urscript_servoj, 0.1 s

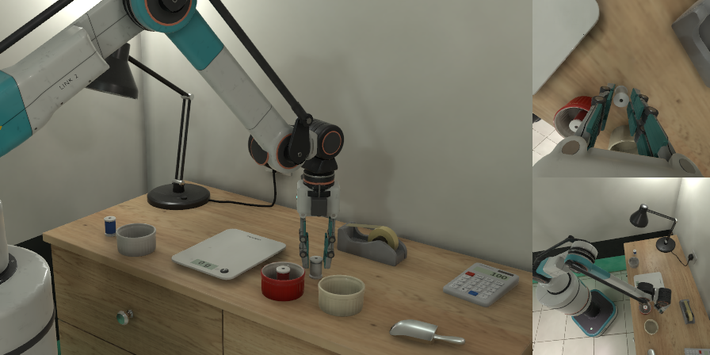R joints 63 59 139 0 90 -53, 351 -635 51, 0 0 -100, -17 -99 0, 32. Torso joints 173. Camera -1051 -314 707, 94 -14 -32, -15 -99 1
servoj([1.1041, 1.0280, 2.4279, 0.0012, 1.5674, -0.9310])
rq_move(187)
set_torso([0.173])

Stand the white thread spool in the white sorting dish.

rq_move(218)
